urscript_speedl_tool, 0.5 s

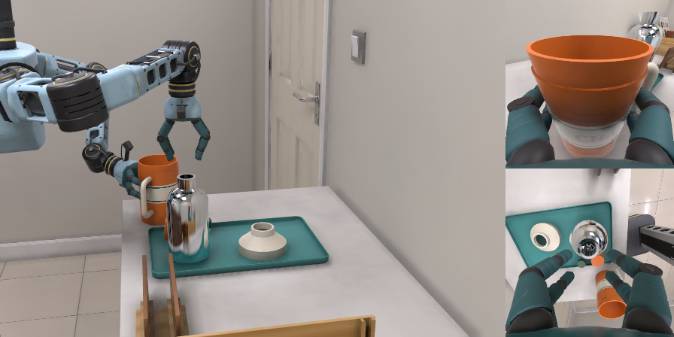R -157 397 1324, 0 100 1, -100 0 -8, 47, tips 19 -32 131, 19 32 131, -19 32 131, -19 -32 131. L -268 566 1574, 86 21 -47, -48 0 -88, 105, tips 19 60 131, 19 -61 131, -19 -60 131, -19 60 132. Base. Camera 663, 0 31 95, 100 0 0

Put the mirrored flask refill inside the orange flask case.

speedl(in_tool([0.006, -0.001, 0.018, 0.00, 0.00, 0.00]), a=5) # right
rq_move(147) # right
set_thumb([0.000, 0.000, 0.000]) # right
set_index([0.000, 0.000, 0.000]) # right
set_middle([0.000, 0.000, 0.000]) # right
set_ring([0.000, 0.000, 0.000]) # right
speedl(in_tool([0.000, 0.000, 0.000, 0.00, 0.00, 0.00]), a=5) # left
rq_move(49) # left
set_thumb([0.000, 0.000, 0.000]) # left
set_index([0.000, 0.000, 0.000]) # left
set_middle([0.000, 0.000, 0.000]) # left
set_ring([0.000, 0.000, 0.000]) # left
set_base([0.000, 0.000, 0.000])
